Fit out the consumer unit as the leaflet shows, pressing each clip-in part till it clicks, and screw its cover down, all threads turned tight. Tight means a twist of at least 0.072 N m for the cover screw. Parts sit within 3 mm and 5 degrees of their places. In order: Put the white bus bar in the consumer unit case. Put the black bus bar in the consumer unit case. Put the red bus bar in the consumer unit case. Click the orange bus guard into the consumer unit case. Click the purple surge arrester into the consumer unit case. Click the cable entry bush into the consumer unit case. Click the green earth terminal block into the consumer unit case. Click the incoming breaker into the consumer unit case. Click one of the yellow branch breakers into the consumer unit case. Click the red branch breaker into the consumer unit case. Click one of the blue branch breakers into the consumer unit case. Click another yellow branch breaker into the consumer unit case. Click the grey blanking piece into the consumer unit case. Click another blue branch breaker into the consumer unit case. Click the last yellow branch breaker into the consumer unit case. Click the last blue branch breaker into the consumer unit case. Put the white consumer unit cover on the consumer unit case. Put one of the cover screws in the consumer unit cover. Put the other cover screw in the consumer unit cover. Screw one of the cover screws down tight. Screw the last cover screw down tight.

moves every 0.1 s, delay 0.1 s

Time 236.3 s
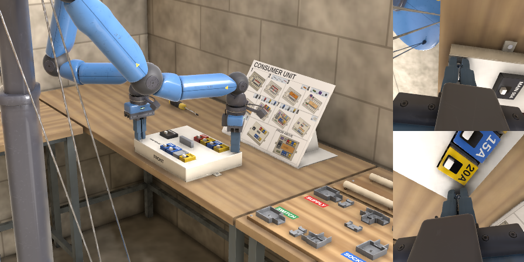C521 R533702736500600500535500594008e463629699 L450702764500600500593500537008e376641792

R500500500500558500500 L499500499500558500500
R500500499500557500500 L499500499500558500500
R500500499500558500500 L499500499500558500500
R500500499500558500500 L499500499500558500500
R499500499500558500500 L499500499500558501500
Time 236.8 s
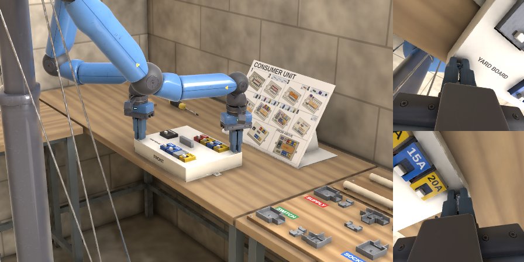C521 R533702736500600500599500510008e463629699 L451702764501600500574500433008e375641792

R499500499500558500500 L499500499500558501500
R499500499500558501500 L499500499500558501500
R499500499500558501500 L499500499500558500500
R498500499500557500500 L499500499500558500500
R498500499500557500500 L499500499500558500500
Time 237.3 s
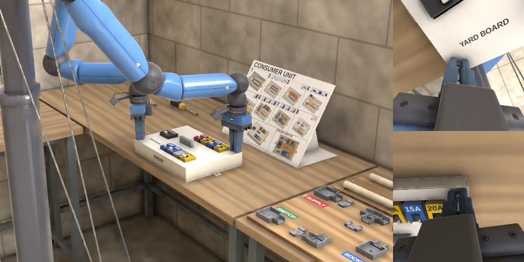C521 R533702736501600500553500416008e463629699 L451702764500600500473500404008e375641792

R498500499500558501500 L499500500500558500500
R498500500500558501500 L499500500500557500500
R498500500500558501500 L499500500500557500500
R498500500501558500500 L499500500500558500500
R498500500501557500500 L499500500500558500500
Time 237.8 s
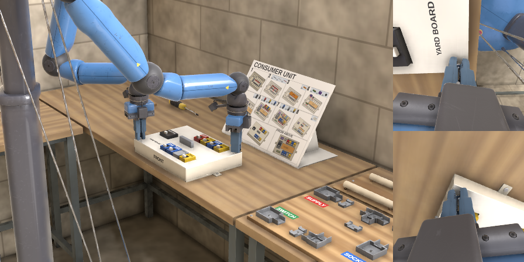C521 R533702736500600500447500415008e463629699 L451702764500600499402500482008e375641791

R498500500500557501500 L499500500500558500500
R498500500500558501500 L499500500501558500500
R498500501500558500500 L499500500500557500500
R499500501500557500500 L499500500500557500500
R499500501501558500500 L499500500500558500500
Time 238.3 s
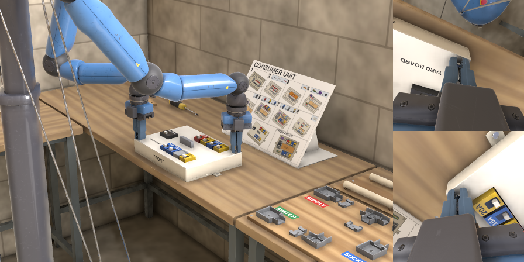C521 R533702736500600500400500509008e464629699 L450702764500600500440500580008e375641792

R499500501501554500500 L500500500500554500500
R499500501500533500500 L500500500500533500500
R500500501500511500500 L500500500500511500500
L500500500500502500500
hold
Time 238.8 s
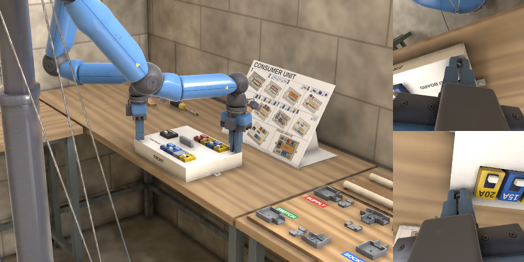C521 R533702736500600500418500558008e463629699 L450702764500600500488500599008e375641792

hold
R500500501500500500510 L500500500500500500510
R500500501500500500508 L500500500500500500508
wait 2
R500500500500495500500 L500500500500495500500
R500499500500475500500 L499500500500475500500
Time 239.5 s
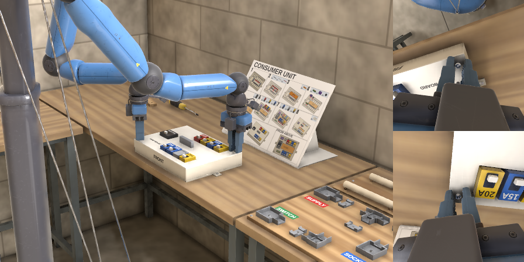C521 R533702736500600500417500555016e464629699 L450702764500600500485500599016e375641792

R500499500500453500500 L499500499500454500500
R500500500500444500500 L500500499500444500500
R500500500500443500500 L500500500500442500500
R500500500500442500500 L500500500500442500500
R499500500500442500500 L500500500500442500500
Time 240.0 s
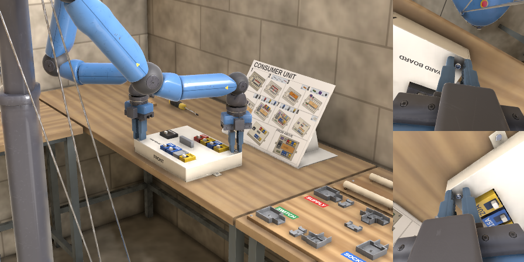C521 R533702736500600500409500459016e463629699 L450702764500600500408500540016e375641792

R499500500500442500500 L500500500500442500500
R500500500500442500500 L500500500500442500500
R500499500500443500500 L500500500500443500500
R500499500500442501500 L500500500500442500500
R500500500500442501500 L500500500500442500500
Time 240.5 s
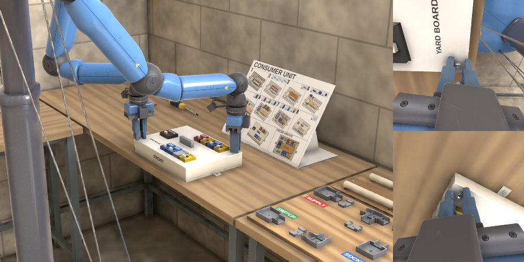C521 R533702736500600500497500400016e463629699 L450702764500600500424500435016e375641792

R501500500500442500500 L500500500500442500500
R500500499500442499500 L500500500500442500500
R499500500500442500500 L500500500500442500500
R500500500500443500500 L500500500500443500500
R501499500500442500500 L500500500500442500500
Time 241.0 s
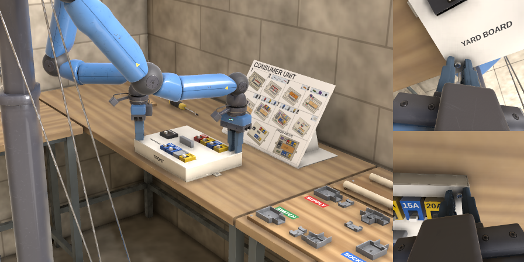C521 R533702736500600500588500453016e464629699 L450702764500600500524500403016e375641792

R500500500500442500500 L500500500500442500500
R500500500500443500500 L500500500500442500500
R500500500500442500500 L500500500500442500500
R500500500500442500500 L500500500500443500500
R500499500500442500500 L500500500500442500500
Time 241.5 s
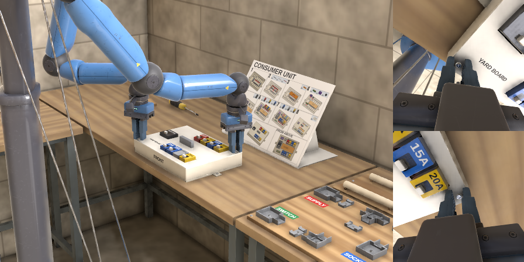C521 R533702736500600500581500559016e464628699 L450702764500600500598500479016e375641792

R499499500500443500500 L500500500500442500500
R499500500500442499500 L500500500500442500500
R500500500500446500500 L499500500500446500500
R500500500500467500500 L499500500500467500500
L500500500500489500500
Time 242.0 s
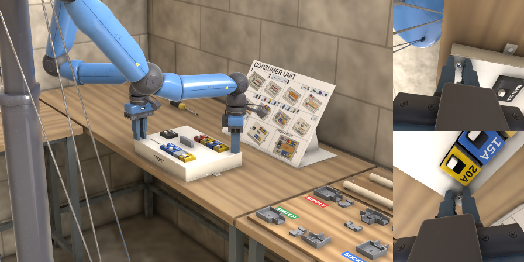C521 R533702736500600500500500600016e464629699 L450702764500600500574500567016e375641792

R500500500500498500500
hold
hold
R500500500500501500485 L500500500500500500484
hold
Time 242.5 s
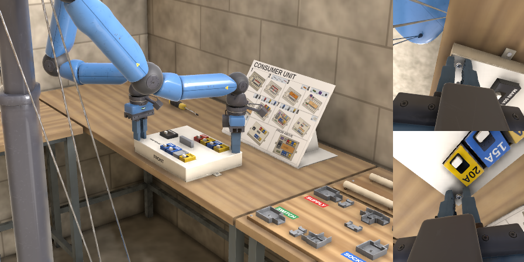C521 R533702736500600500498500600016e464629699 L450702764500600500573500568016e375641792

hold
hold
hold
hold
R499500500500504500500 L499500500500504500500
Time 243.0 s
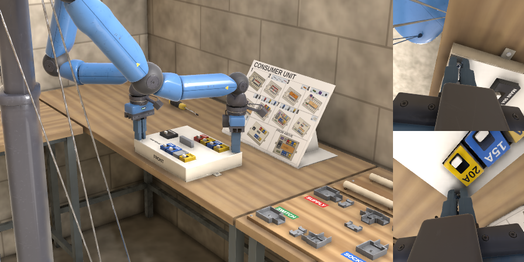C521 R533702736500600500498500600008e464629699 L451702764500600500573500568008e375641792

R499500500500524500500 L499500500500525500500
R499500500500546500500 L499500500500547500500
R499500500500556500500 L499500500500556500500
R499500500500558500500 L499500500500557500500
R499500500500558500500 L499500500500558500500
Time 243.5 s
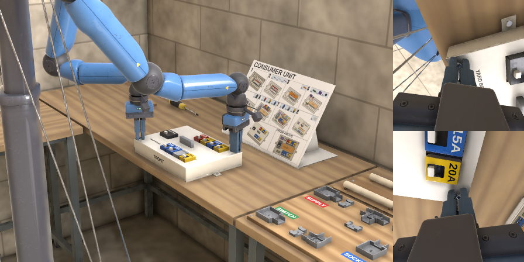C521 R533702736500600500572500570008e464629699 L451702764500600500600500494008e375641792

R499500500500557500500 L499500500500558500500
R499500500500557500500 L499500500500557500500
R499500500500558500500 L499500500500558500500
R499500500500558500500 L500500500500558500500
R499500500500558500500 L500500500500558500500
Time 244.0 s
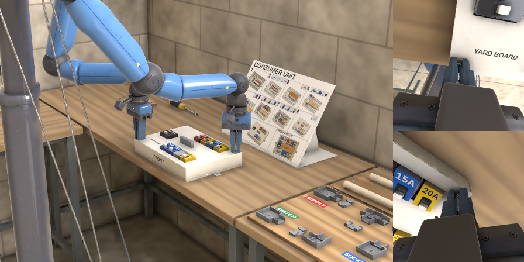C521 R533702736500600500594500466008e464629699 L450702764500600500538500408008e375641792

R499500500500558500500 L500500500500558500500
R499500500500558500500 L500500499500558500500
R499500500500558500500 L500500499500558500500
R499500500500557500500 L499500499500558500500
R499500500500557500500 L499500499500557500500
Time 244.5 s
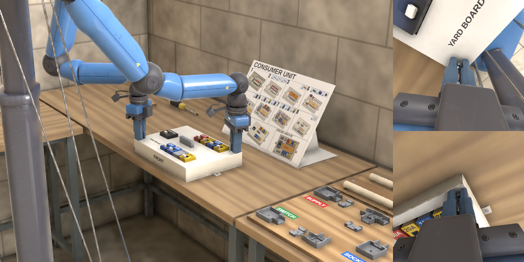C521 R533702736500600500512500401008e464629699 L450702764500600500434500425008e375641792

R499500500500558500500 L499500499500558500500
R499500500501558500500 L499500499500558500500
R499500500501558500500 L499500499500558500500
R499500500500558500500 L499500499500558500500
R499500500500557500500 L499500499500558500500
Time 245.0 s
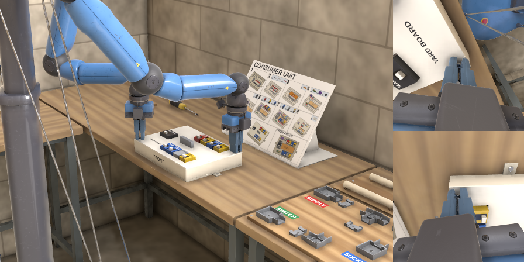C521 R533702736500600500416500446008e464629699 L451702764500600500403500526008e375641792

R499500500500557500500 L499500499500558500500
R499500500500558500500 L499500499500558500500
R499500500500558500500 L499500499500558500500
R499500500500554500500 L499500499500554500500
R499500500500533500500 L499500499500533500500
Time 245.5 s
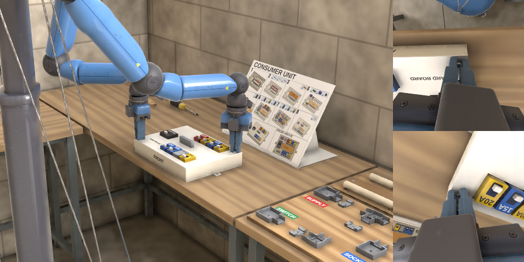C521 R533702736500600500413500549008e464629699 L451702764500600500478500598008e375641792

R499499500500511500500 L499500499500511501500
hold
L499500499500500500500
hold
R499499500500500500510 L499500499500499500510
R499499500500500500508 L499500499500499500508
hold
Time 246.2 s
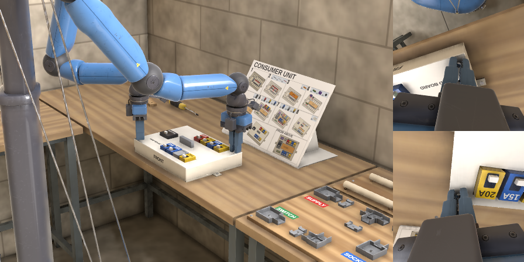C521 R533702736500600500419500558008e463629699 L451702764500600500488500599008e375641792

hold
R499499500500499500500
hold
R501500500500495500500 L500501501500496500500
R501500500500475500500 L500500501500475500500
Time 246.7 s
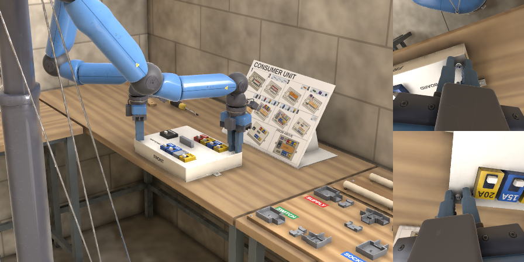C521 R533702736500600500418500557016e463629699 L450702764500600500487500599016e375641792

R500500500500454500500 L500500500500453500500
R500500500500444500500 L500500500500444500500
R500500500500442500500 L500500500500443500500
R500500500500442500500 L500500500500443500500
R500500500500442500500 L500500500500442500500
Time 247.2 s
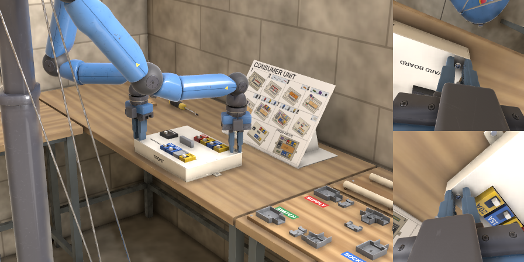C521 R533702736500600500405500469016e463629699 L450702764500600500413500550016e375641792

R500500500500443500500 L500500500500442500500
R500500500500443500500 L500500500500442500500
R500500500500442500500 L500500500500442500500
R500500500500442500500 L500500500500443500500
R500500499500442500500 L500500500500442500500
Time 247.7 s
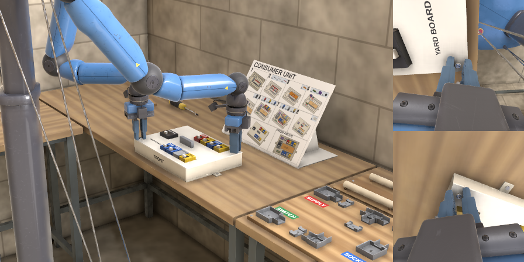C521 R533702736500600500486500401016e463629699 L450702764500600500417500444016e375641792

R500500499500442500500 L500500499500442500500
R500500500500442500500 L500500499500442500500
R500500500500442500500 L500501500500442500500
R500500500500442500500 L500500500500442500500
R500500500500443500500 L500500500500443500500
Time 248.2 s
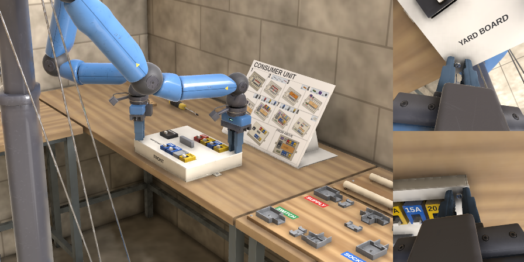C521 R533702736500600500583500444016e463629699 L450702764500600500513500401016e375641792

R501500500500443500500 L501501500500443500500
R500500500500442500500 L500501500500442500500
R500500500500442499500 L500500501500442500500
R500500501500442499500 L500500501500442500500
R500499501500442500500 L500500500500442499500
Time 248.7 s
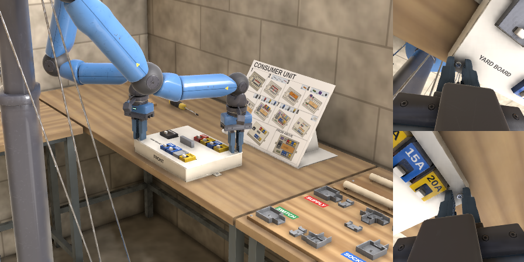C521 R533702736500600500587500549016e463629699 L450702764500600500595500468016e375641792

R500500500500442500500 L500501500500442500500
R500500500500442500500 L500501500500442500500
R500500500500447500500 L500500500500446500500
R500499500500467500500 L500500500500467500500
R500500500500489500500 L500501500500489500500
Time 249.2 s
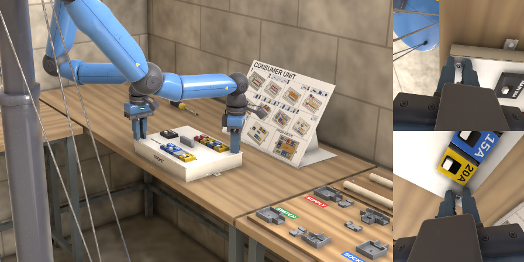C521 R533702736500600500503500600016e464629699 L450702764500600500576500565016e375641792

R500500500
hold
R500500500500500500484 L500500500500501500484
hold
hold
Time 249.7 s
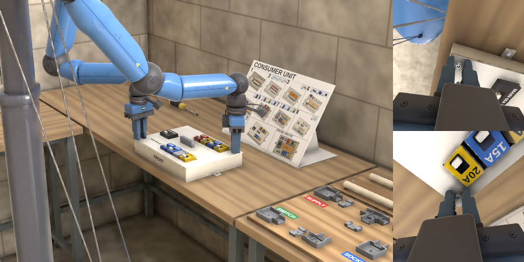C521 R533702736500600500498500600012e464629699 L450702764500600500573500568016e375641792

hold
hold
hold
R500500500500504500500 L499500499500504500500
R500500500500525500500 L499500499500524500500
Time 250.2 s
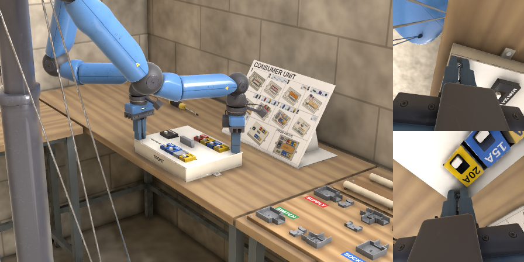C521 R533702736500600500501500600008e464629699 L451702764500600500575500566008e375641792

R500500500500547500500 L499500499500547500500
R500500500500556500500 L499501499500557500500
R500500500500557500500 L499501500500559500500
R500500500500558500500 L499501500500559500500
R500500499500558500500 L499501500500558500500
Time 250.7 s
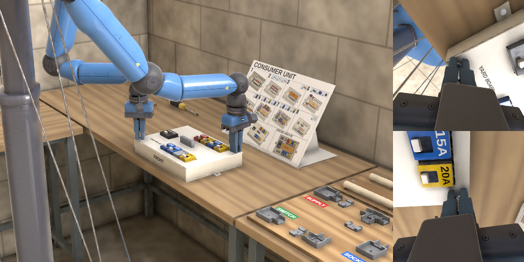C521 R533702736500600500585500552008e464629699 L451702764500600500596500472008e375641792

R500500499500558500500 L499501499500558500500
R499500499500558500500 L499501499500559500500
R499500499500558500500 L499501500500559500500
R499500499500558500500 L499501500500559500500
R499500499500558500500 L499501500500558500500
